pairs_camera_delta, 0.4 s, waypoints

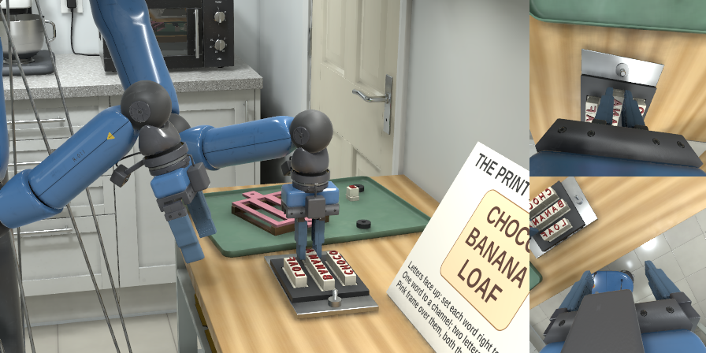R -100 98 1359, 34 91 25, -12 30 -95, 94. L 80 134 1599, 0 95 31, 98 -6 21, 19. Base. Camera 661, 0 -95 -31

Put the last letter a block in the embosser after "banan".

R: position x=-1 y=+0 z=-1 | L: position x=+0 y=+3 z=+1 rotation rx=+0.0 ry=-0.5 rz=-0.2 grip=+15 | base forward=+0 left=-1 turn_left=-0.1
